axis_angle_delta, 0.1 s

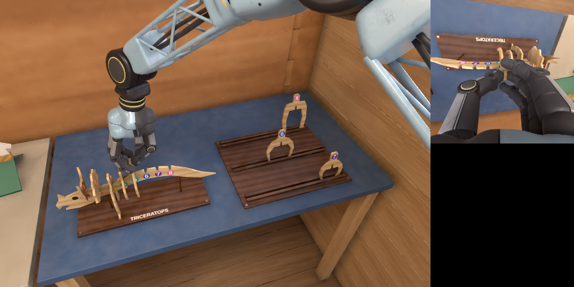R 727 497 193, -3 19 -98, -12 97 19, 1, tips 0 -8 175, 30 5 176, 0 16 179, -30 5 176. Camera 125 372 778, 72 -13 -68, -18 -98 -1

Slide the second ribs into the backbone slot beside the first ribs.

position: 0.0 0.0 -0.6; gripper: 0.0; thumb: 0.0 0.8 -0.4; index: 0.0 0.0 0.0; middle: 0.0 -1.1 -0.4; ring: 0.0 0.0 0.0
